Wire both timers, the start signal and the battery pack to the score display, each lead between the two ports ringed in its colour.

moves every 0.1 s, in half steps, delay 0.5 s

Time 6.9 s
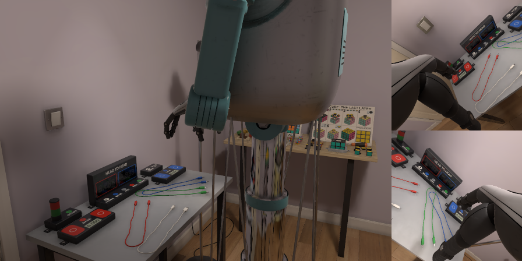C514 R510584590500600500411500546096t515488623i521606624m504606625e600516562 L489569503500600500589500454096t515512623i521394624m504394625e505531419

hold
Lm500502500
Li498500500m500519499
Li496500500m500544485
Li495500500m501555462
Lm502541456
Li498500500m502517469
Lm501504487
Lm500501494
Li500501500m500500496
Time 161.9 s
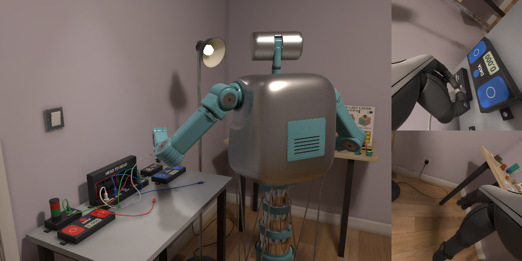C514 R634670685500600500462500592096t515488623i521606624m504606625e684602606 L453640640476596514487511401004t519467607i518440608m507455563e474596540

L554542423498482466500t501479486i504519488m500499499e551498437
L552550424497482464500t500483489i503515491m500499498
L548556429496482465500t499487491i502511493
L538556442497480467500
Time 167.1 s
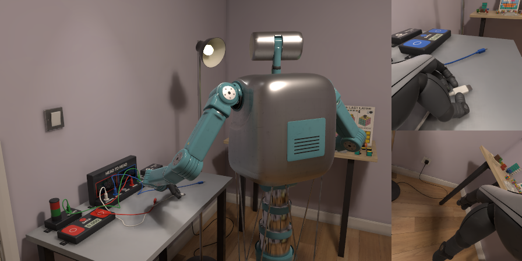C514 R634670685500600500462500592096t515488623i521606624m504606625e684602606 L479667599563577512518500402005t518468606i518439608m507457574e490600520

Lt502481489i504520488m500500497
Lt501484491i503516491m500500497
Lt500488493i502512494m500500497
Lm500500497
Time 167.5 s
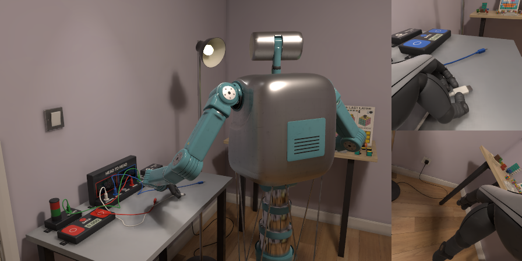C514 R634670685500600500462500592096t515488623i521606624m504606625e684602606 L479667599563577512518500402004t518468606i518440608m507457572e490600520

Lm500500497
Lt500491495i502509495
Lt500497498i501503498m500500501
L500502500t500501500i500499500m500500502
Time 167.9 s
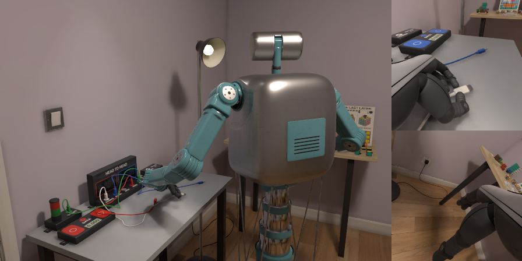C514 R634670685500600500462500592096t515488623i521606624m504606625e684602606 L479667599563577512518500402004t519468607i519441608m507457568e490600520

Lt500502500
Lt500503500i499498500
Lt500503500i500497500
Lt499504500i499495500
Lt499502500m500500502
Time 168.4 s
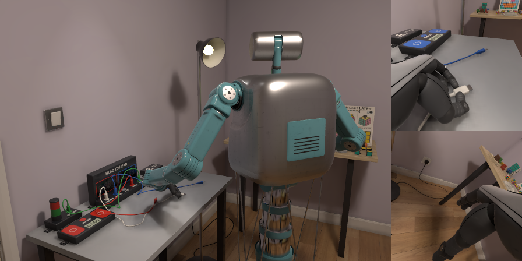C514 R634670685500600500462500592096t515488623i521606624m504606625e684602606 L479667599563577512518500402004t519468607i518440608m507457567e490600520

Lt499500500m500500504
Lt500497500i501504500m500500506
Lt500495500i501506500
Lt500495500
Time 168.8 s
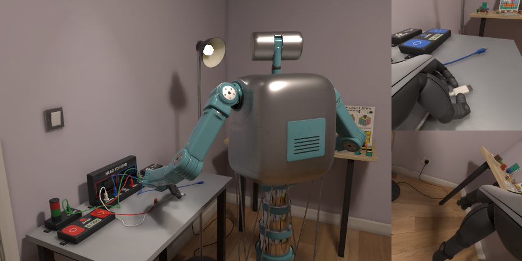C514 R634670685500600500462500592096t515488623i521606624m504606625e684602606 L479667599563577512518500402010t519472607i518437608m507457568e490600520

Li501506500
Lt500498498i501505497
Lt501488493i503513491m500500498
Lt502479487i504520485m500500497
